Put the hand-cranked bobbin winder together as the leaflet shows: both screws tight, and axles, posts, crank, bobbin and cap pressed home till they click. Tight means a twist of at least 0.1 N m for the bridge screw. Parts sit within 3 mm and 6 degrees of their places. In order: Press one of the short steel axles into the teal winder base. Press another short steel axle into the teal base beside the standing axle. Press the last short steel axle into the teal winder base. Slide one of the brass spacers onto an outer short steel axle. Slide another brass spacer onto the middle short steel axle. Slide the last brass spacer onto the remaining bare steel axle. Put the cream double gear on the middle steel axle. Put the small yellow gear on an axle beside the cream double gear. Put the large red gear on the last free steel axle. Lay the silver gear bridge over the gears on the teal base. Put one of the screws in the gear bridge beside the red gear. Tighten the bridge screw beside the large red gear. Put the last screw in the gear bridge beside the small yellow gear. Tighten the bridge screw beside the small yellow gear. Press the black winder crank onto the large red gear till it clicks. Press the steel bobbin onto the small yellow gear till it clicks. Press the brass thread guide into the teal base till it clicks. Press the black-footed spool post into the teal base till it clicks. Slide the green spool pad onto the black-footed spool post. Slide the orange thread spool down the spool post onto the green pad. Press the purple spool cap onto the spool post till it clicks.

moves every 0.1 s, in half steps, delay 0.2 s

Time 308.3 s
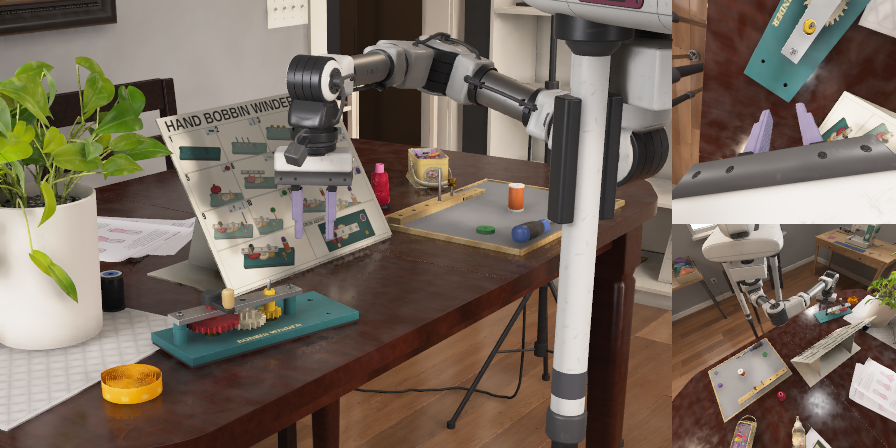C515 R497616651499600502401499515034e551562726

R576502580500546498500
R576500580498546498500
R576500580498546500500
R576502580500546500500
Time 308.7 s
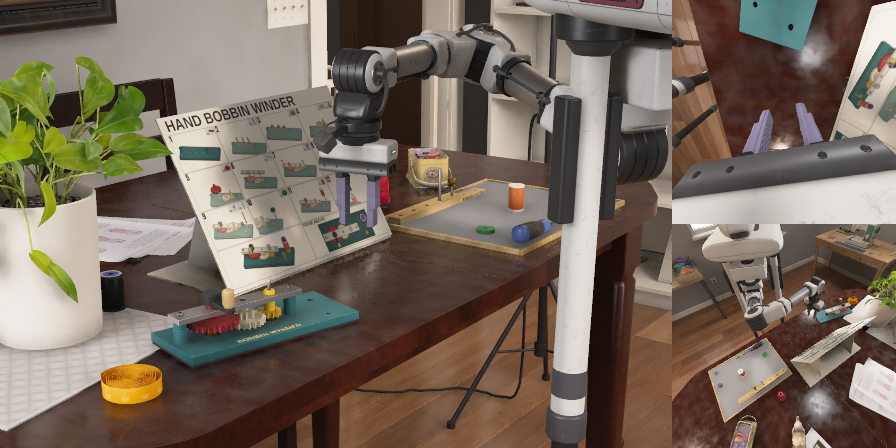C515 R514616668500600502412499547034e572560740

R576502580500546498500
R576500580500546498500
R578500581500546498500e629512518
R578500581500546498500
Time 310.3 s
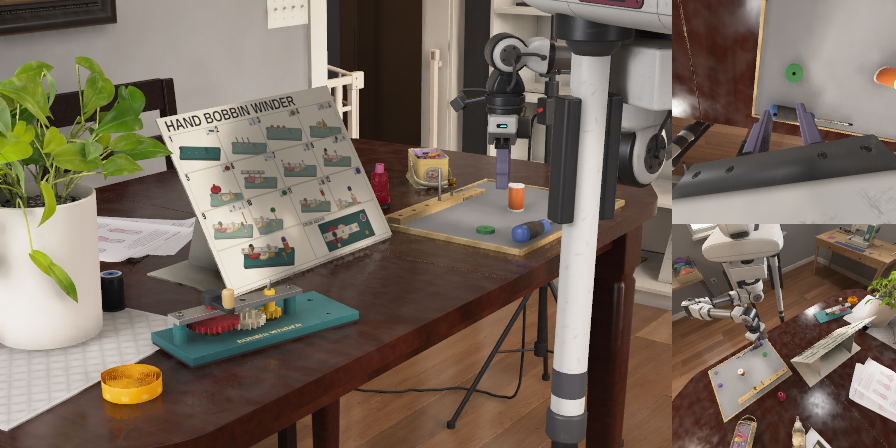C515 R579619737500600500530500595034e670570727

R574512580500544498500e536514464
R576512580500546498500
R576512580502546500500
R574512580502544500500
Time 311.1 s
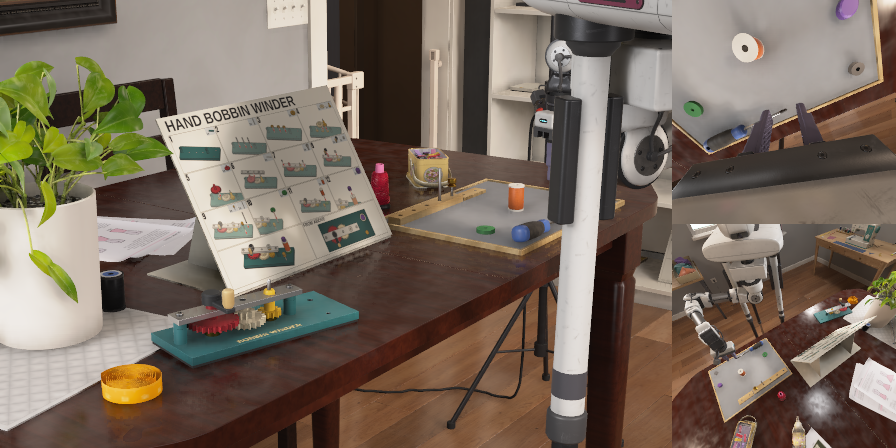C515 R612625771500600499584500555034e681574715

R565510572502540500500
R550508557502532498500
R535506540502522498500
R518504522500512498500
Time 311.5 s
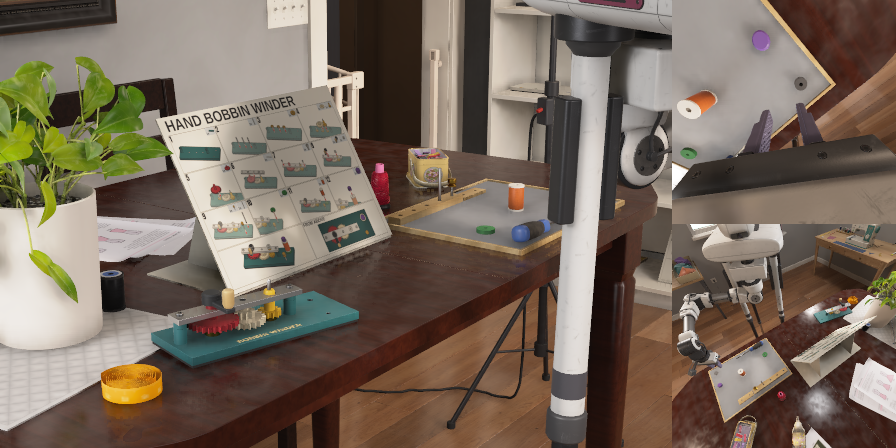C515 R627627787500600499597501526034e681575715

R505502507500504500500
hold
hold
hold
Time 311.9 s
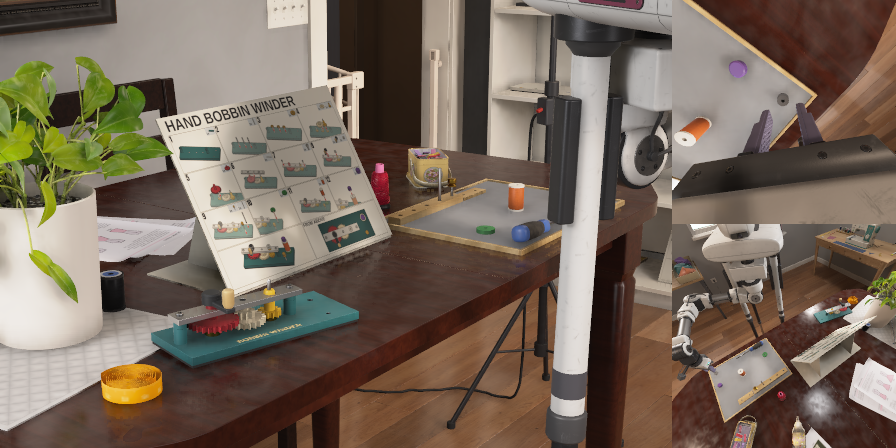C515 R631628791500600500598500518034e680575716

hold
R498518500
R498538498
R498550498
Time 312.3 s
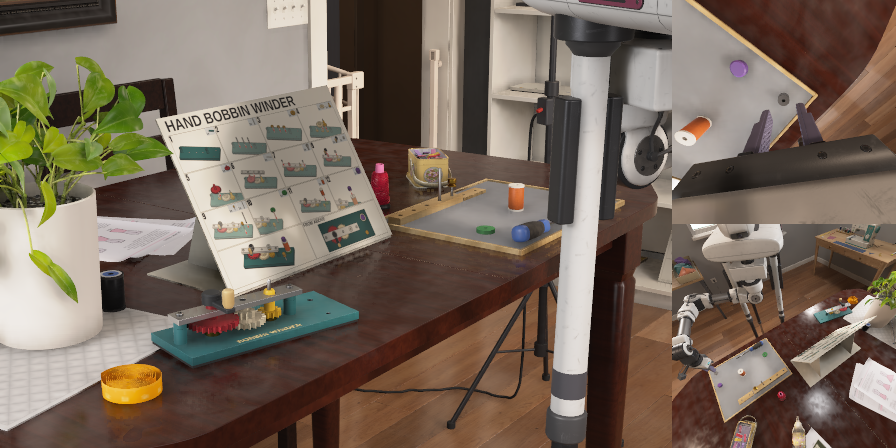C515 R630629790500600500598500519034e680576716

R500550500e504532499
R500544500
R500534500
R500520500
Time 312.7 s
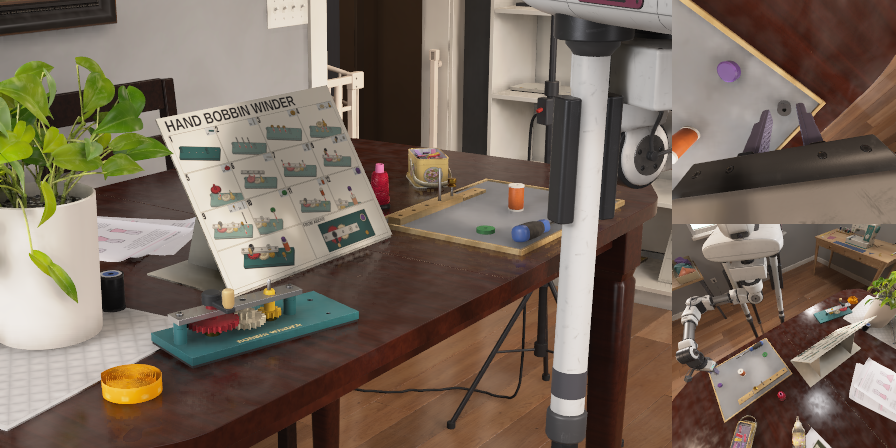C515 R630640790500600500598500519034e681582716

hold
hold
R500498500500500500466
hold
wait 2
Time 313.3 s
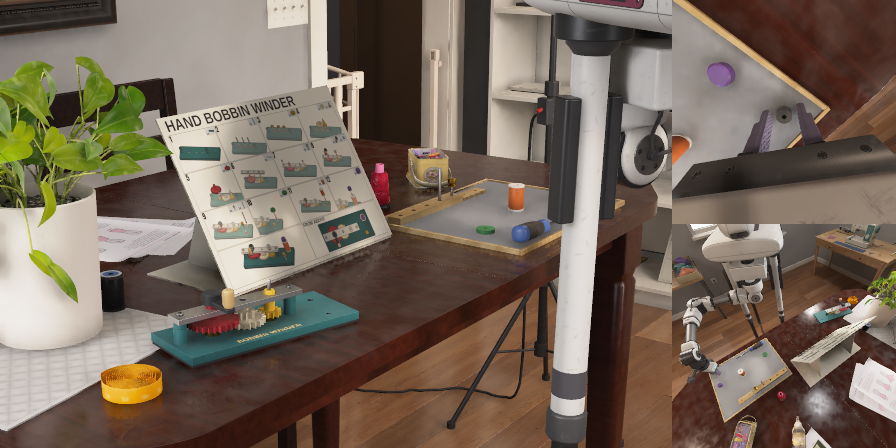C515 R630642790500600500598500519034e681583716

hold
hold
hold
hold
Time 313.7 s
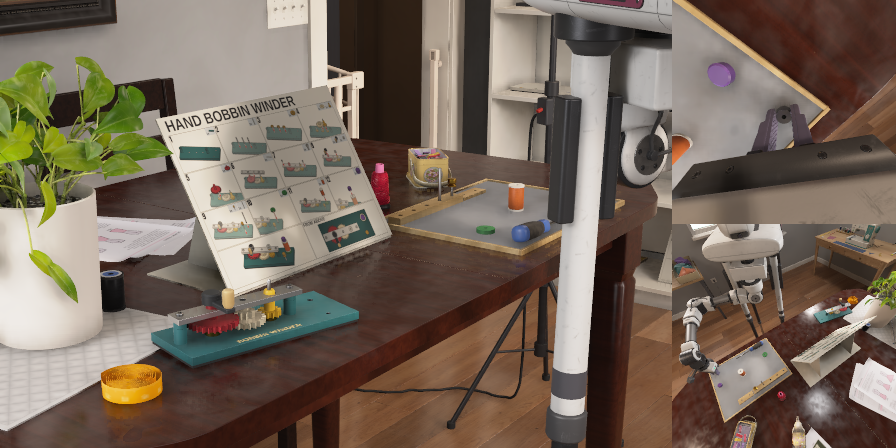C515 R630642790500600500598500519020e681583716

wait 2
R498476498
R492452490500498500500
R470448467500488500500
R448460443500480500500
R435470428500476500500
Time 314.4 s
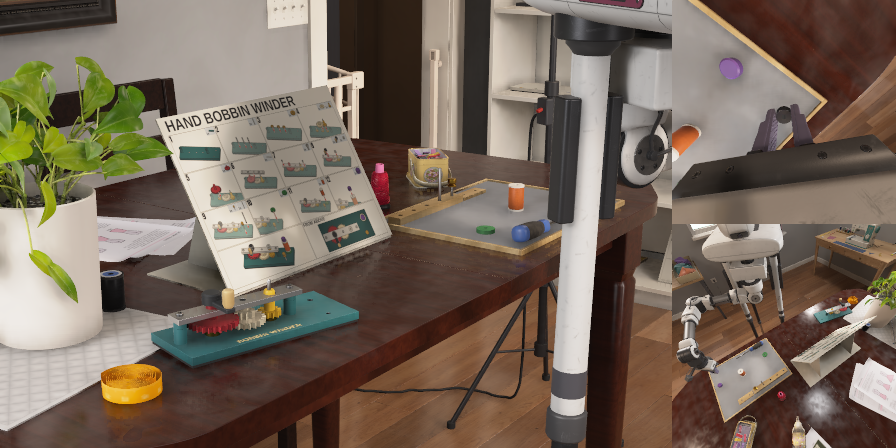C515 R627634787500600500597500522020e681579715

R428478422500474500500
R426482422498474500500
R426482420498474500500
R426482420500472500500
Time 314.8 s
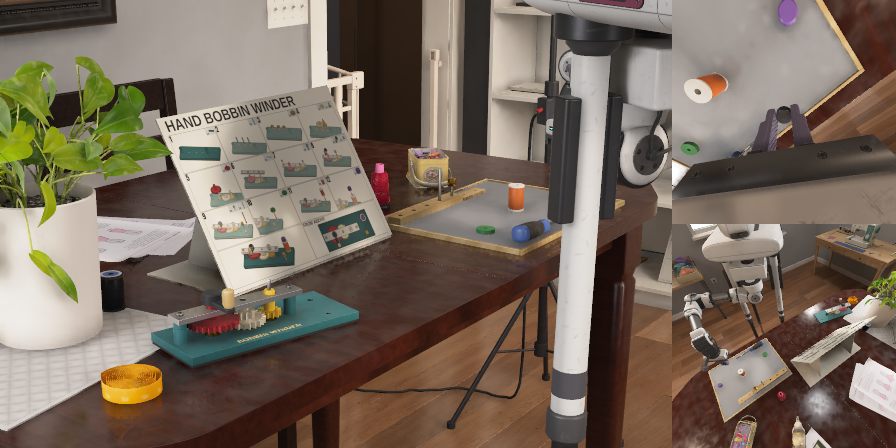C515 R613629771501600501592499540020e682575714

R426482420500472502500e486498518
R426482422498472502500
R428482422498474500500
R426482420498474500500
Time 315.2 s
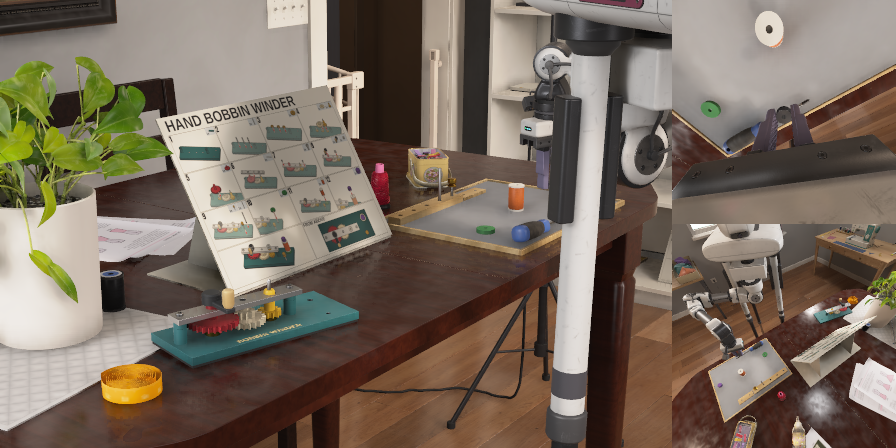C515 R597625754500600501581499558020e679573718

R426480420500474500500
R426482420500472502500
R426482420498472502500
R428482422498474500500
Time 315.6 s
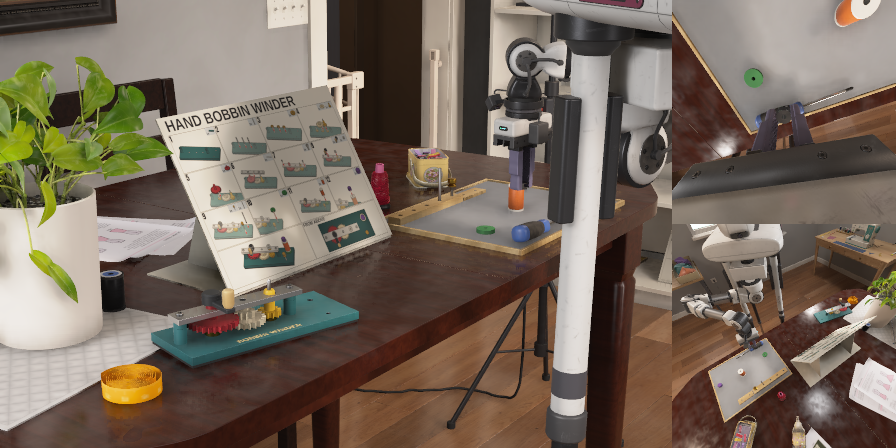C515 R581621737501600501568498573020e670569726

R426480422500474500500
R426482420500474502500
R428484420500474502500
R426490420498472500500
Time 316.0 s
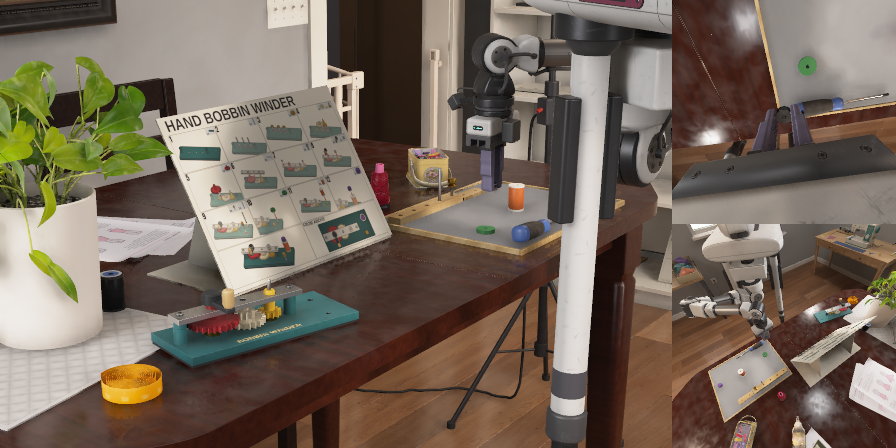C515 R565617720501600502552498585020e653562737

R426496420498472500500e382480540
R426500420500474500500
R426500420500474502500
R426500420500472502500e366504518
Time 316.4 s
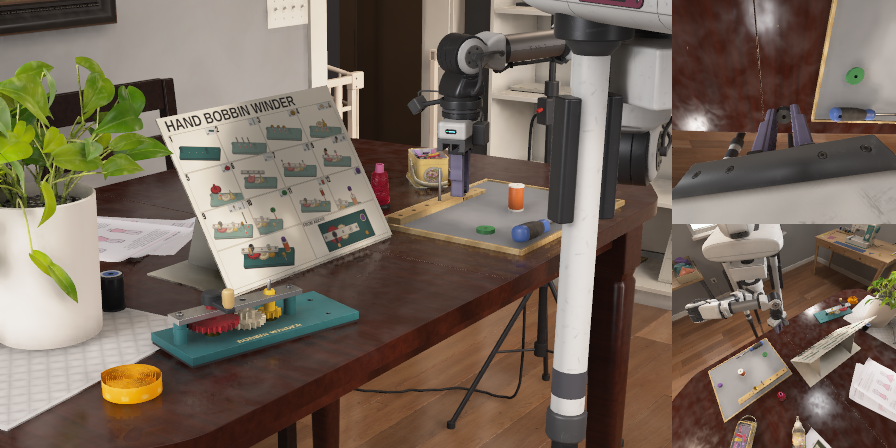C515 R549615703501600502534498594020e628556745

R426500420500472502500e361522513
R426500420500474500500e362510497
R426500420500474500500
R426500420500472502500
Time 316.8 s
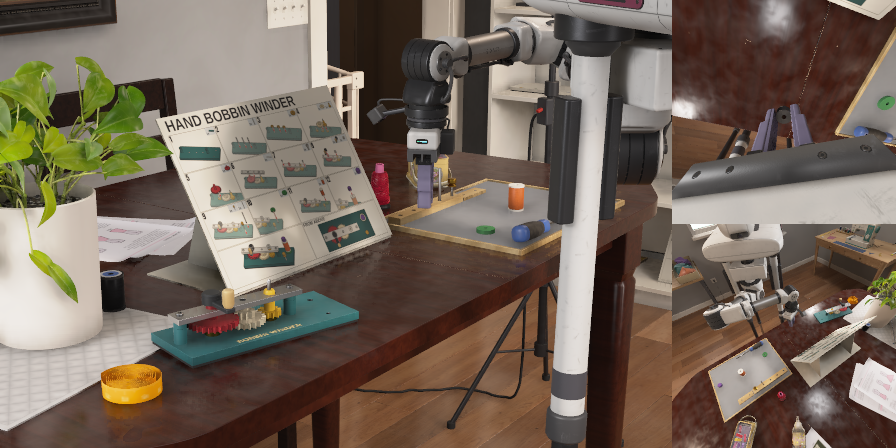C515 R533615685501600502514498599020e598557746

R426498420500472502500
R426500422500474502500
R426500420500474500500
R426500420500472500500
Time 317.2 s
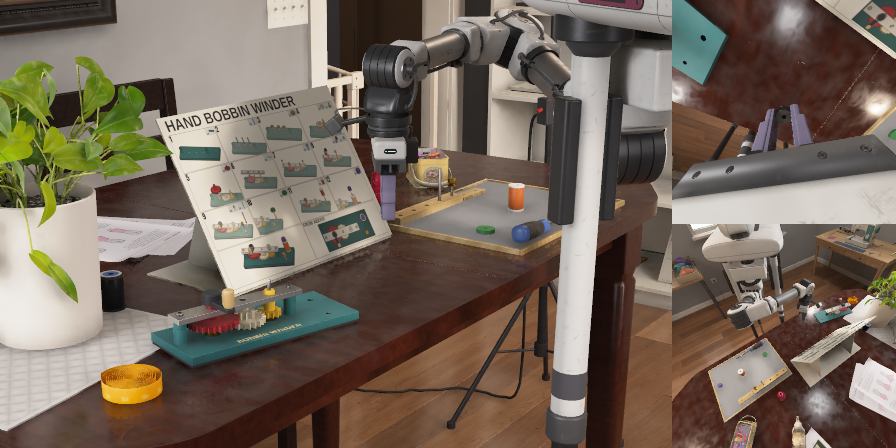C515 R517615668500600502494498600020e572554738

R426500420500472502500
R426504422500474502500e413516438
R426506422500474502500
R426508422500472502500
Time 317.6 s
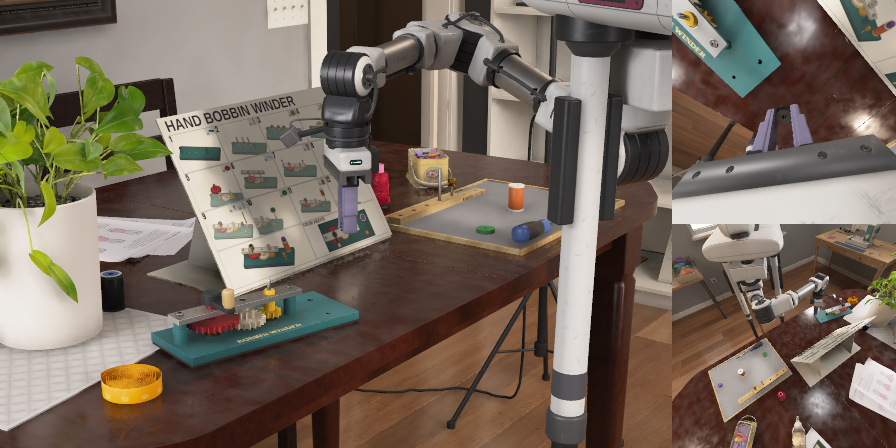C515 R501616651500600502474498596020e551556724

R426506422500472502500
R429506425500474502500
R434508432500476502500
R447506447500482502500
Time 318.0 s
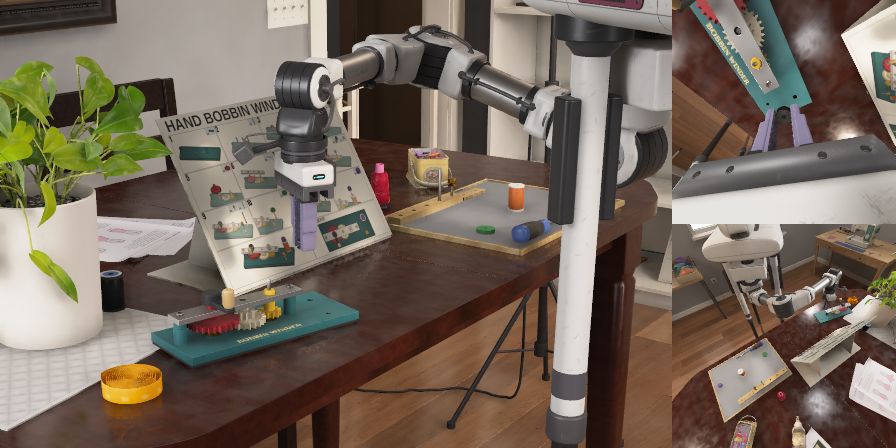C515 R486617633499600502455498589020e536559707

R463504462500488502500
R479502482498492502500
hold
R500500502500500500500
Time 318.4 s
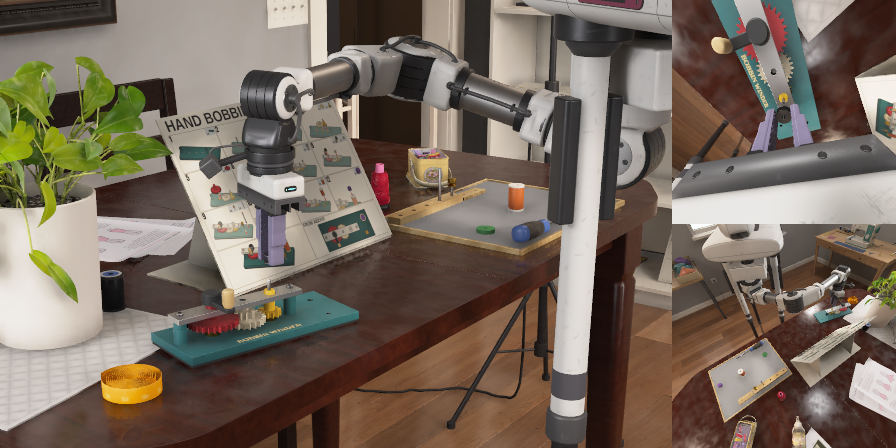C515 R478618624498600502445498584020e530562697

hold
hold
R500504502
R500510502
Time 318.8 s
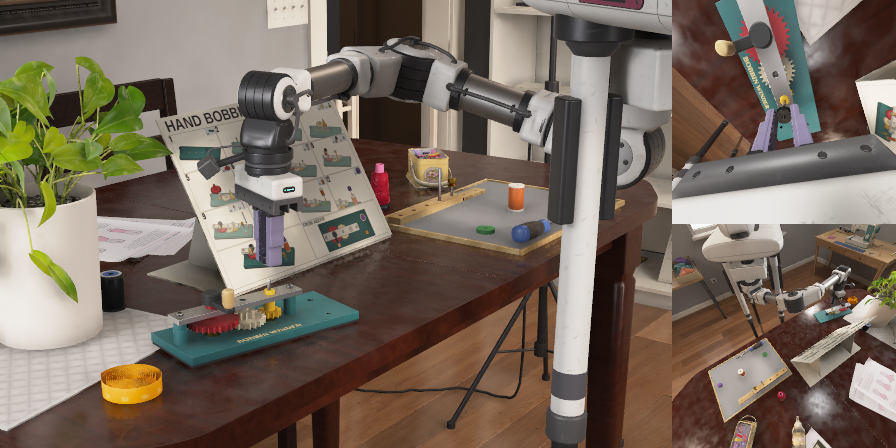C515 R477618624498600502445498584020e530562697

R500512502
R500512500
R500512500
R500512500
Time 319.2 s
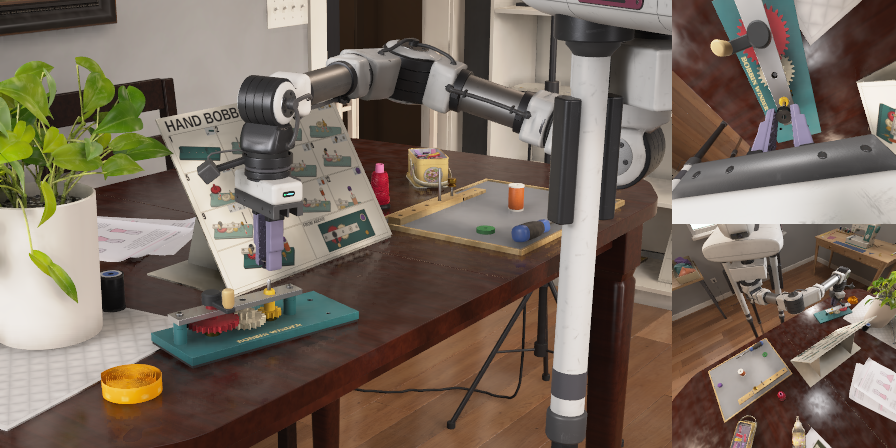C515 R477620625498600502445498584020e529563698

R500512502
R500510500
R500510500
R500512500
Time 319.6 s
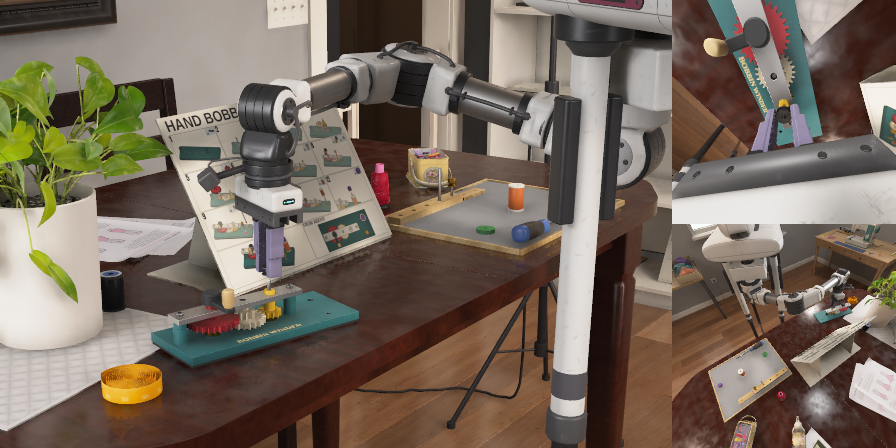C515 R477623625499600502446498584020e529564698

R498512500
R500512500
R500510500
hold
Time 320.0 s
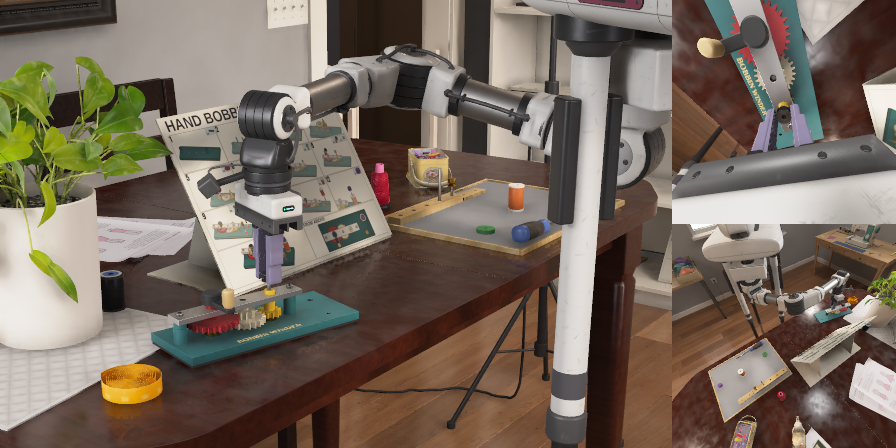C515 R477626625498600502445498584020e529565698

hold
R500510500
R500518500
R500522500
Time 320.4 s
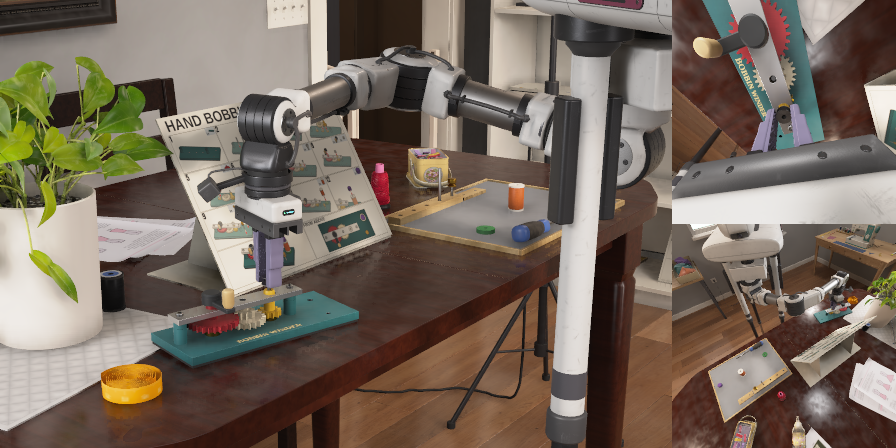C515 R477627625498600502445498584020e529566698

R500520500
R500520502
hold
hold
